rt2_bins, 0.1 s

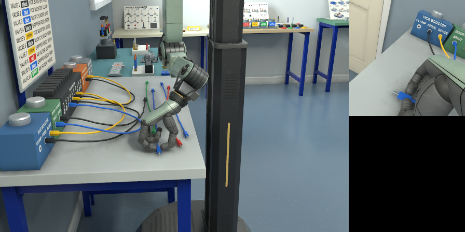R 150 391 851, 0 26 -97, 100 4 1, 2, tips 22 39 128, 24 68 130, 8 53 88, -13 48 79. Base. Camera 132 1444 1357, -3 -94 -35, -100 4 -1

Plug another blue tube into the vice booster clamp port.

0 128 128 135 128 128 128 255 128 128 128 128 127 128 128 128 127 128 128 127 128 128 128
